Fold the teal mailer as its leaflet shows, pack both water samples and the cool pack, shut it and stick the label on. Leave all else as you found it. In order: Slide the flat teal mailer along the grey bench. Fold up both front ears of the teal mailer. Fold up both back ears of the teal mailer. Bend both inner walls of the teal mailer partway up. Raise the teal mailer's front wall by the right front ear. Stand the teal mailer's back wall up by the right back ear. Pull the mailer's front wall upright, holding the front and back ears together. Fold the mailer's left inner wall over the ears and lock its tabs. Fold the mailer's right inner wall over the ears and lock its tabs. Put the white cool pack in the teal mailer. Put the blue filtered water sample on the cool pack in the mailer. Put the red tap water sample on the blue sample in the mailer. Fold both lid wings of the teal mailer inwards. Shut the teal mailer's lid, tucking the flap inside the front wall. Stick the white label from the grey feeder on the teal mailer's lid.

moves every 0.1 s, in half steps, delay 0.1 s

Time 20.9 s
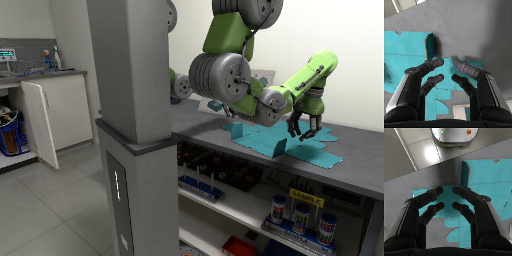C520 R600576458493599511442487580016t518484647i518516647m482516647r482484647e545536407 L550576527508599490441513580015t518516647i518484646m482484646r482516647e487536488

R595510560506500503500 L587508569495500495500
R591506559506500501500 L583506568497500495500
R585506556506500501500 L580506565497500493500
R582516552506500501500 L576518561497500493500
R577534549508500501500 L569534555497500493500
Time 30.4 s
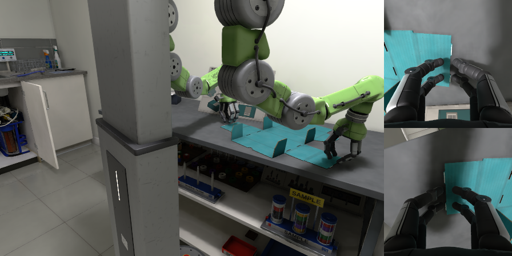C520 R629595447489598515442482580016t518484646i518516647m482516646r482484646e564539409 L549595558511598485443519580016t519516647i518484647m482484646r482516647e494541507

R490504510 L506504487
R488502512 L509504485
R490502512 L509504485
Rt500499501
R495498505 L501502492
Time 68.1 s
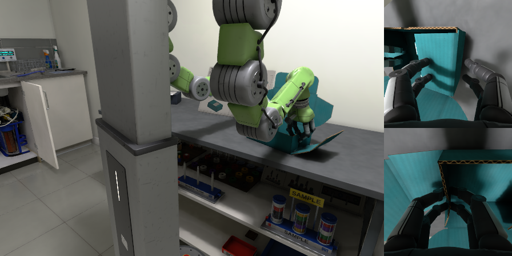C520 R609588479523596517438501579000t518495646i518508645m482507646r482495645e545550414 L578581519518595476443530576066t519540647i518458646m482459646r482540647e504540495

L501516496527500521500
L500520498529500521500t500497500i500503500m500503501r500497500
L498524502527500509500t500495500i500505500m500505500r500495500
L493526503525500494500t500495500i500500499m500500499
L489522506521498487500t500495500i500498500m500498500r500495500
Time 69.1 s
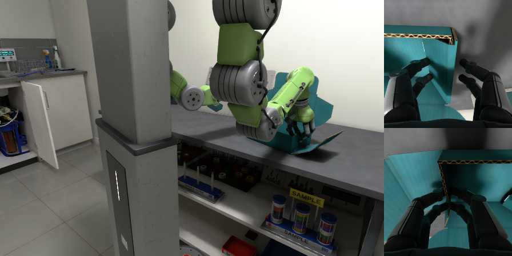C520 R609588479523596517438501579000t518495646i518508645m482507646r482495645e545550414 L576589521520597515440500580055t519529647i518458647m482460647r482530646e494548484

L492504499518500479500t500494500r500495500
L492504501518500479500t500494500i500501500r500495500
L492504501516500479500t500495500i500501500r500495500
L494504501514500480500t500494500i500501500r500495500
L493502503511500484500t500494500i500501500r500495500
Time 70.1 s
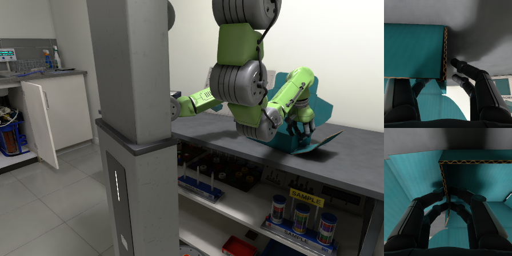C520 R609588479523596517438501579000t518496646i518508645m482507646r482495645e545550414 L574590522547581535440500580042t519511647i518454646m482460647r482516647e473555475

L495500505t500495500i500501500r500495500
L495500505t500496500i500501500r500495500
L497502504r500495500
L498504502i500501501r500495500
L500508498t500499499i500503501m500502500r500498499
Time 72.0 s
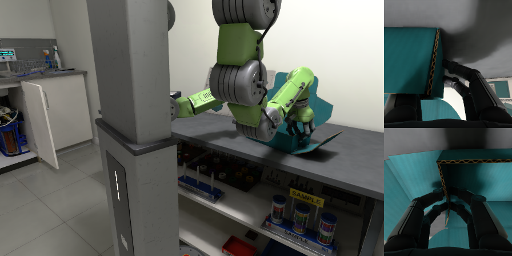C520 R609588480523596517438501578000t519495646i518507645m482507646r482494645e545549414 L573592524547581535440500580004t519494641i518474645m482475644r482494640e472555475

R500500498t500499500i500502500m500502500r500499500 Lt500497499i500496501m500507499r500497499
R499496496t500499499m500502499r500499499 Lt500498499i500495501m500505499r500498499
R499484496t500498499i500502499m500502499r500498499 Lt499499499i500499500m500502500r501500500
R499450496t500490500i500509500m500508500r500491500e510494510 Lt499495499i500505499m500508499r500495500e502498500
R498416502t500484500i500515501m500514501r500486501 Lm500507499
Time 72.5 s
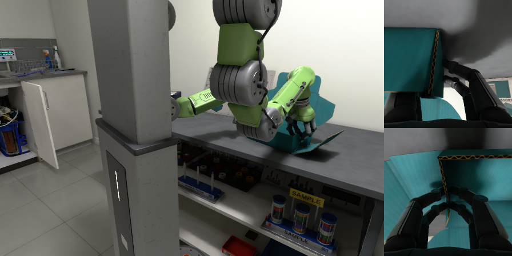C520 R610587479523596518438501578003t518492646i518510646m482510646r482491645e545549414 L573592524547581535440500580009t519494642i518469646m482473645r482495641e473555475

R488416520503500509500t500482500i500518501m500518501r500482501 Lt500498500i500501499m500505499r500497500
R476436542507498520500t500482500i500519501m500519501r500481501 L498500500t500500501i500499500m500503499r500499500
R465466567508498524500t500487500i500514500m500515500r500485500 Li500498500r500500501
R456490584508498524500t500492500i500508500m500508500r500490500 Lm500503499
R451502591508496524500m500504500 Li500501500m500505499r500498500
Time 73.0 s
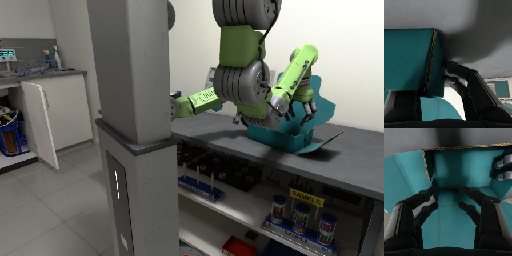C520 R605570488512597522438491578049t518468646i518533647m482532647r482469647e551543422 L573592523547581535440500580008t518494644i518470646m482472646r482495643e472555475

R449504592510496524500m500501500 Li500501500
R449504590510498524500 Lr500497499
R450508586508498522500
R464526563508498514500
R479540537 Lm500504500
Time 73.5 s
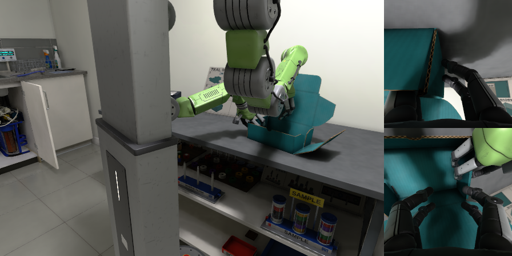C520 R591571513491596528440472575056t518464646i518536647m482536647r482464646e556538436 L573592524547581535440500580008t518494644i518470646m482472645r482495644e472555475

R489530514
R496510501502500500500
hold
Lr500497498
hold
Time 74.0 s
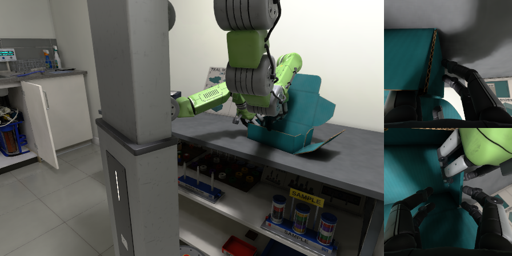C520 R588577518488595530441469574056t518464646i518536647m482536647r482464646e555539437 L573592524547581535440500580008t518494644i518470646m482472646r482495644e472555475

B499505503
B496515508
Lm500506498r500497498 B493526513
Lt500499499i500502500m500507498r500495498 B491535519
Li500501500r500496498 B489543523
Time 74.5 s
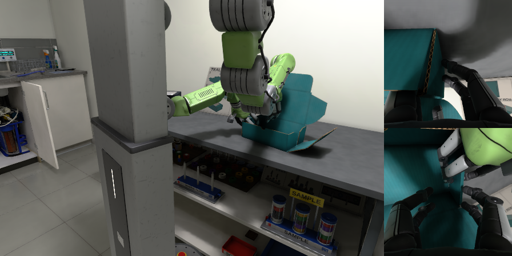C520 R580577525487594530439468572056t518464646i518536647m482536647r482464646e550539442 L565592530545581537437499578008t518494644i518470646m482473646r482495644e466555479

Lt500500499m500505499 B486550527
B485555529
B484557531
B484558532
B484558532
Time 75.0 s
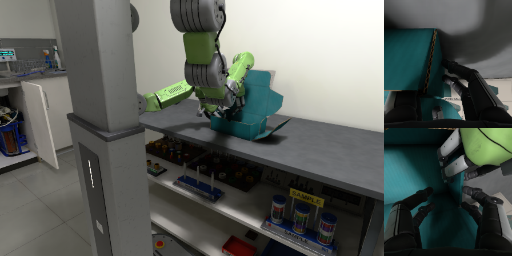C520 R539577557484595528430469564056t518464646i518536647m482536647r482464646e518539471 L523592560541581542428500570008t518494643i518470646m482473646r482494644e430555497

B485555530
B486550528
B488544524
B490537520
B492528515
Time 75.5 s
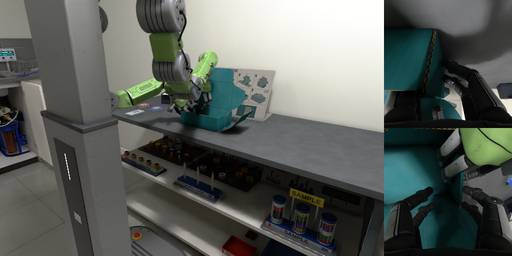C520 R505577577482595526424469558056t518464646i518536647m482536647r482464646e495539488 L488592578537581545422500563008t518494643i518470646m482473646r482494644e405555506

B495518510
hold
hold
hold
hold
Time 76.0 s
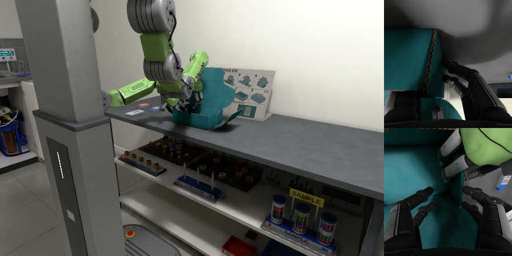C520 R497577581481595526423469556056t518464646i518536647m482536647r482464646e486539494 L480592582536581547421500561008t518494643i518470646m482473646r482495644e396555509

hold
hold
hold
hold
hold
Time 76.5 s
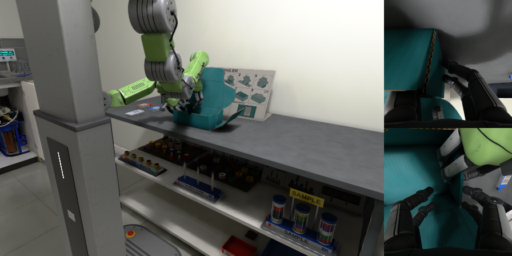C520 R496577581481595526423469556056t518464646i518536647m482536647r482464646e486539494 L480592582536581546421500561008t518494643i518470646m482473646r482495644e396555509

hold
R502506500500492500500
R502514500500486500500
R500516500500490500500
R500516500
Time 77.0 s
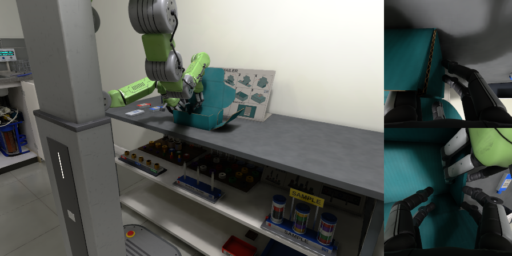C520 R497579581479595524420469551056t518464646i518536647m482536647r482464646e486538495 L480592582536581546421500561008t518494643i518470646m482473646r482495644e396555509

R500516498 L498500498
R501522496 L500502498
R501524496i500496500 L500504498
R503532494
R503540494i500494501 L500506500t500499500i500502500m500506499r500495497
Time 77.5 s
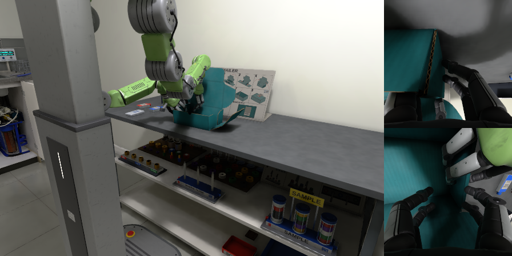C520 R497581582477594526420467549060t518464646i518540646m482537646r482464646e487539495 L480592582536581547421500561008t518494643i518470646m482473646r482495644e396555509

R503544494i500492501 L500508500m500505499
R501544494i500489501m500495500 L500506500i500501500m500501500r500498499
Ri500486502m500493501 L500504500t500501500i500499500m500499500r500499500
Ri500484502m500491501 L500500500i500498500m500497500r500501500
Ri500482501m500489501 L502498500t500502500i500497500m500497500r500501500
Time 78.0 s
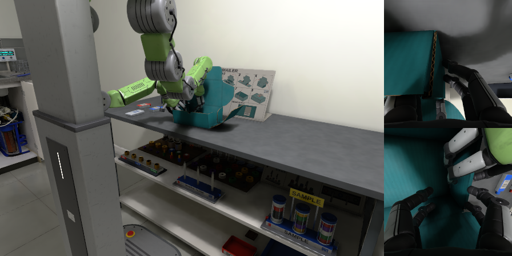C520 R497582582475593528420464548066t518464646i518546646m482543646r482464646e488540494 L480593582536581547420500561009t518495644i518470646m482473646r482497645e396555509

Ri500479501m500487500 L504496503t500503500i500496500m500496500r500501499
Ri500476500m500485500 L502496502t500508500i500493500m500494500r500507499
Ri500475500m500484500 L502496502t500521502i500488501m500489501r500522500
R501536494i500474500m500484500 L502496502t500526502i500484501m500484501r500531501
R499520496i500474499m500485499 L501496504t500527502i500482500m500481500r500530502
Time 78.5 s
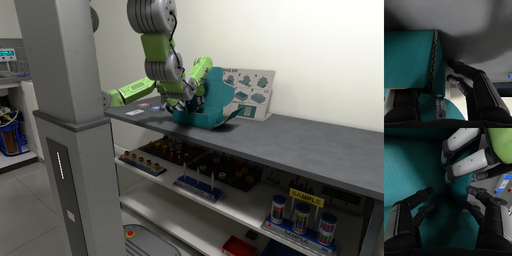C520 R497581581475593528420464548061t518464646i518541646m482538647r482464646e488540494 L480591582536581547421500561041t518515646i518458647m482461647r482515645e396555509

R496502499i500475499m500486499 L500490502t500520501m500487500
R496478499i500476498 L495458493i500494500m500494500
R504458491m500494499 L491426482498500500500i500501500m500501500
R532452467i500490498m500506500 L492434486487500504500i500503500m500503500
R561462444i500512501m500510501 L497458495474500508500i500504500m500504500
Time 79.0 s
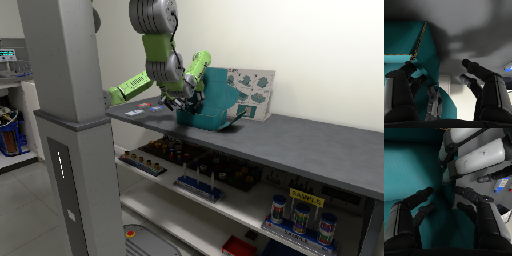C520 R498575581478594525420468550037t518464646i518518645m482526646r482464646e487538495 L479581580536582545421501561071t518534647i518447647m482450647r482534646e396554509

R568466439i500518501 L504468503466500508500i500504500m500504500
R568468441498500500500t500502500i500498501m500497500r500503500 L505472507466502510500t500497500i500503500m500502500r500497500
R570472440498500502500t500508500i500495500m500488500r500508500 L504476511466502510500t500492500i500507500m500507500r500492500
R573476434495500503500t500512500i500488500r500512500 L506480513466502508500t500489500i500512500m500512500r500489500
R574478430495500503500t500512500i500495500m500488500r500512500 L506488513466500508500t500495500i500512500m500512500r500495500
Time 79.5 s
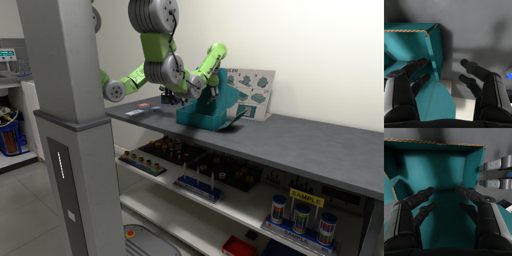C520 R517567564478594524420468551037t518469646i518522647m482527647r482469647e494537488 L479574581529594517421513559060t518530647i518454647m482456647r482530647e408547521

R576476428497500504500t500512500i500496500m500495500r500512500 L506498513466500508500t500495500i500512500m500512500r500495500
R576478428497500504500t500505500m500495500r500505500 L502506511466500508500i500512500m500512500
R576480430t500504500r500505500 L499510508468502506500i500512500m500511500
R578482431495498503500i500495499m500495499r500504499 L497512506481502505500i500511500m500505500
R577486433t500506498i500491497m500490497r500509497 L496510501491500503500i500505500m500504500
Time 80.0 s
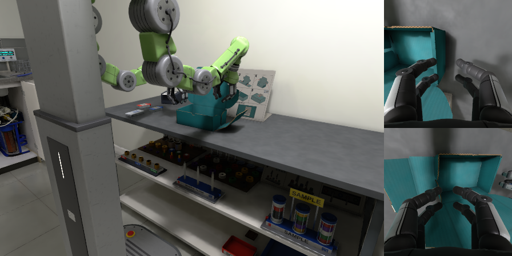C520 R538561545475594522421467551020t518482646i518517647m482518647r482481647e502531480 L480575584522597487420525554035t518523647i518472647m482474647r482524646e418538535

R577500433498500502500t500501500i500499500m500498500r500501500 L496506497t500499500r500498500
R577514435497500504500i500503501m500503501r500499501 Lt500501500i500502500r500499500
R574522438495500503500 Lt500501500
R567524445
R541514467498500500500i500502500m500501500
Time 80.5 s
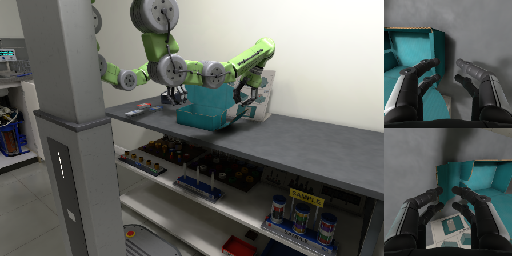C520 R561564526471594519422465552017t518483646i518516647m482517647r482483647e515524474 L480576584521597485420526554030t518523647i518477647m482477647r482522646e418538537

Ri500501500
R498498500
hold
R496498499
hold
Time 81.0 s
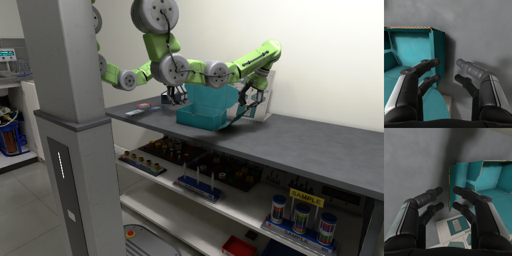C520 R563565525471594519422466552018t518483646i518517646m482517647r482483647e516524474 L480576584521597486420526554030t518523647i518477647m482477647r482522646e418538537

hold
R496498499 L496498499
hold
hold
L496500499
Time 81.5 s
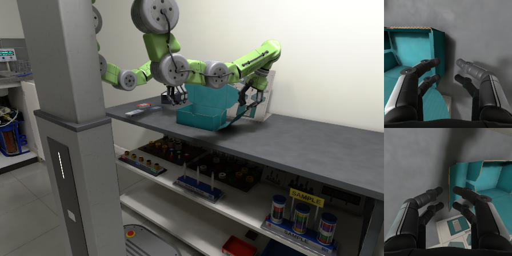C520 R562565525471594519422466552018t518483646i518517646m482517647r482483647e516524474 L480576584521597486420526554030t518523647i518477647m482477647r482522646e418538537

hold
hold
R513514486503500505500 L507500493
R527532474506500509500e526502489 L517502487
R534540470508500512500 L521502486
R532544471508500512500 L519504485
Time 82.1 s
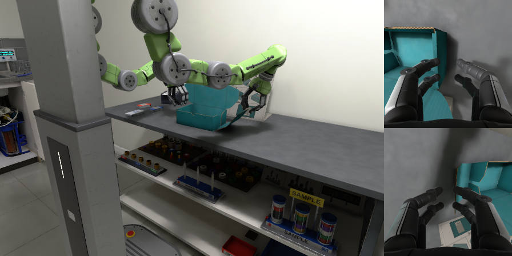C520 R566570522467592522423460551018t518483646i518517646m482517647r482483647e519524473 L482577582521597486420526554030t518523647i518477647m482477647r482522646e419538536

R521566475510500514500 L510514490
R505584485511502516500t500497500i500503500m500503500r500497500 L501520496
R488570498512502514500t500491500i500509500m500509500r500491500 L496524499
R478540510508500510500t500486500i500514500m500514500r500486500 L496528501
R468500519t500483500i500517500m500517500r500483500 L494536501
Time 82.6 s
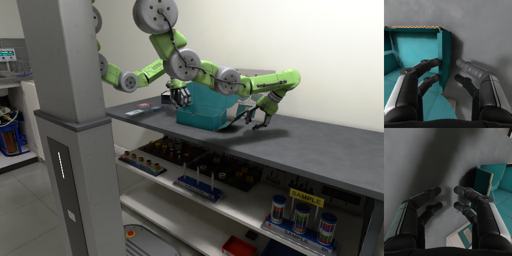C520 R569587518454584530430445546028t518478646i518521647m482521647r482478647e526529470 L485580581522596486420526554030t518523647i518477646m482476646r482522646e420540535

R461468525502500500500t500485500i500516500m500516500r500484500 L492540501i500500501
R460458531502500502500 L496522501
R462460532 Lm500501500
R461468534502500502500
R461476538 L498496498
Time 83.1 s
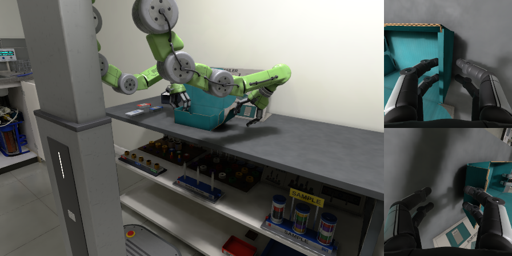C520 R559580527453582531431443546063t518460646i518539647m482539647r482461647e520531471 L484586581521597485420526554030t518523647i518477647m482477647r482522646e419542535

R456496543502500502500 L498488500
R451512548501500504500 L498482502
R447516545m500501500 L498486502
R448512541502500500500
R446502537500500498500
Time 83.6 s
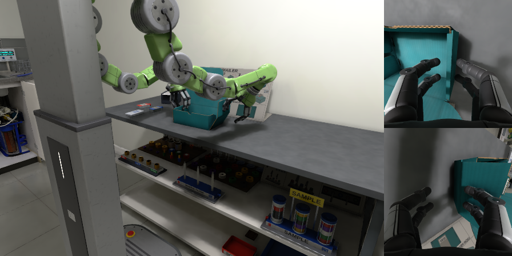C520 R546581540451581532433441545063t518460647i518539647m482539647r482460647e513536475 L484583581521597486420526554031t518523647i518477647m482477647r482523646e419541535

R447490535499500496500
R445486533496500491500m500502500
R445488533492500486500
R454492528489500482500i500501500
R463498522486500479500 Lt500498500r500499500
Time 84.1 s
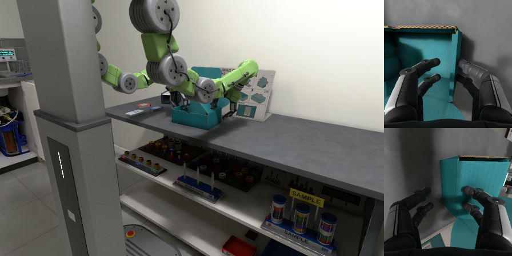C520 R533579548458586528428450548061t518460647i518537646m482538646r482460647e505538478 L484583581521597486420526554032t518525647i518477647m482477647r482524647e419541535

R475508514484500477500i500504501m500504501
R486514508482500474500m500502500 Lr500498500
R493516503481500472500i500504501m500499500 Lt501498499
R496516501481500472500i500503501
R496518499481500470500 Lt501498499r500498500
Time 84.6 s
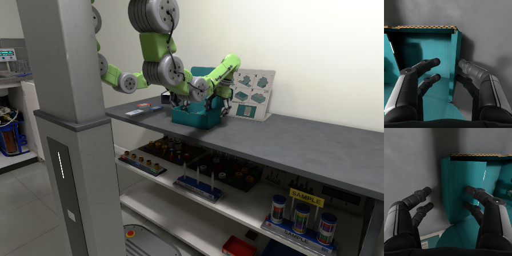C520 R529581551479597513419475554065t518460647i518541647m482541647r482460647e498538482 L484583581521597486420526554031t519524647i518477647m482477647r482524647e419541535

R498522498483500469500t500503500i500498500m500497500r500503500 Lt500498499
R501524494493500472500t500505500i500501499m500499500r500505500 Lr500498500
R504526491505500474500t500505500m500500501 Lr500498499
R504522489514502480500t500505500i500501500m500501500r500505500 Lt500500501r500499500
R504518489519502485500t500505500r500505500 Lr500501500
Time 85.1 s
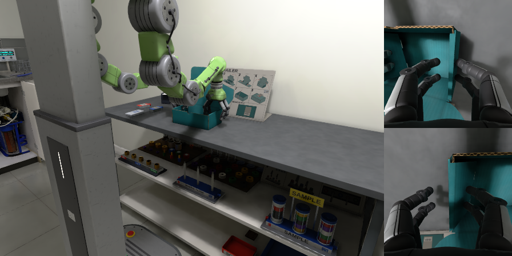C520 R530587550505600508417499555063t518465647i518543646m482541647r482464647e491542481 L484583581521597485420526554029t519522646i518477647m482477647r482522647e419541535

R504514489521500486500t500505500r500505500 Lt500501501
R502508490521500484500t500505500i500499500r500505500 Lr500501500
R501504492523500484500t500505500r500505500
R499502494523500484500t500505500r500505500
R499504492523500484500t500505500r500505500
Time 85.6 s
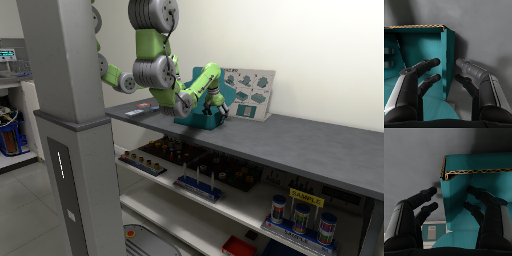C520 R531590549518594527417500556056t518472647i518544646m482541646r482471647e483550468 L484583581521597485420526554030t519523647i518477647m482477647r482523647e420541535

R500502490523500484500t500505500r500505500
R502502490523500486500t500505500r500505500
R501502492521500487500t500505500r500505500
R503502492516500489500t500505500i500499500r500505500
R504502491514500492500t500505500r500505500 Li500501500
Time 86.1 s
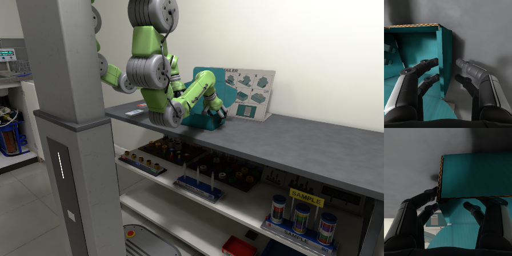C520 R532590547530584545417500556048t518480647i518544646m482541646r482478647e476555455 L484583581521597486420526554030t519523647i518476647m482477647r482523647e420541535

R506500491507500495500t500505500r500505500
R507500493t500505500i500499500r500505500
R509500494t500505500i500499500r500505500
R507500493t500505500i500499500r500505500
R505498495t500505500i500499500r500505500
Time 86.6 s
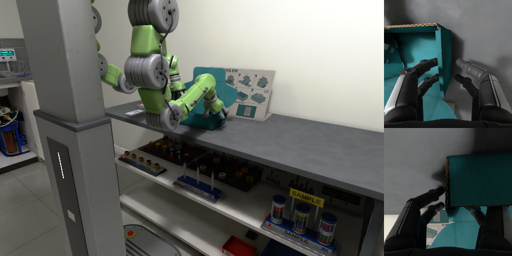C520 R534590546532581549417500556045t518488647i518548646m482541646r482486647e474556451 L484583581521597485420526554031t519523647i518476647m482477647r482523647e420541535

R503498496t500505500i500499500r500505500 Li500503499
R503500496t500505500r500505500
R500504498t500504500i500498501r500506500
R498508500i500498501r500506500
R496512501t500505497i500487501m500489499r500509496 Li500504499m500501499
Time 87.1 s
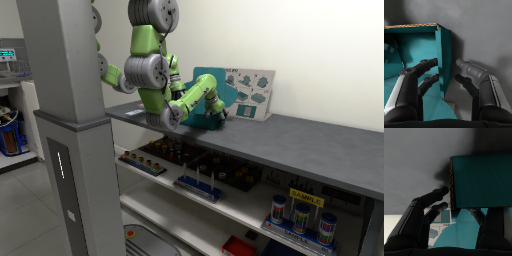C520 R534591546532581549417500556040t518495647i518551646m482541646r482494647e474556451 L484583581521597486420526554031t519523647i518476647m482477647r482523647e420541535

R496510499t500514492i500472498m500474495r500520488
Rt500521486i500458492m500461489r500529478
Rt500520486i500464491m500463487r500528479
Ri500468491r500526480 Lm500500501
Rt500516489i500475493m500469489r500524482 Li500499500m500499501
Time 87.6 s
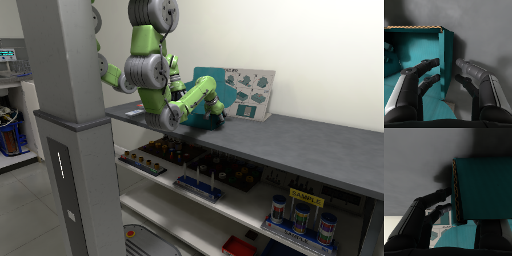C520 R534592546532581549417500555004t519507640i518526645m482524644r482506640e474556451 L484583581521597486420526554027t519523647i518479646m482478646r482523647e420541535

Rt500508495i500488497m500477492r500517488
Rt500506496i500491498m500480493r500515490
Rt500500501i500501501m500489498r500506497 L498484498t500505500i500494501m500495500r500505500
Rt500498502i500506501m500494499r500502500 L498456498t500511500i500489501m500490500r500511500
Rt500496503i500508501m500497500r500499501 L509438494500500498500t500512500i500487501m500488500r500512500
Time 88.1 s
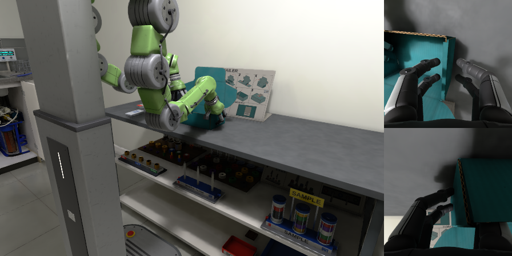C520 R534592546532581549417500556007t519505641i518528646m482525644r482505641e473556451 L484581581521597486420526554034t519525647i518476647m482475647r482525647e420540535

Rt500496502i500504501m500500499 L525438488501502496500i500490500
Rt500501500i500497499m500496499r500503498 L545454478503502496500
Rt500504500i500498500m500496500r500505500 L569480468503502496500r500502500
Rt500505500i500498499m500495500r500506499 L582496462503502494500
Rt500502501i500502500m500498500r500503500 L584502462501502494500
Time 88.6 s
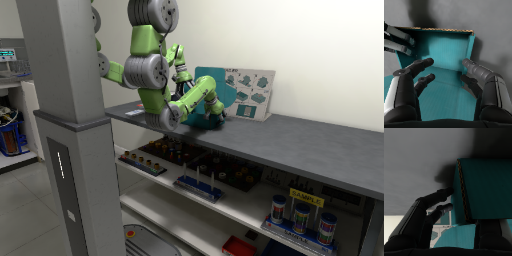C520 R534592546533581548417500556010t519505643i518530646m482526645r482504643e474556451 L496570576524596487421527555056t519535647i518464647m482465647r482535647e426536536

Rt500502500i500501500m500495499r500504499 L584502461501502494500
L584502461503502492500
Rt500501499i500498500m500492498r500505498 L584502461503502492500
L582504462501502494500
L567516469501502494500
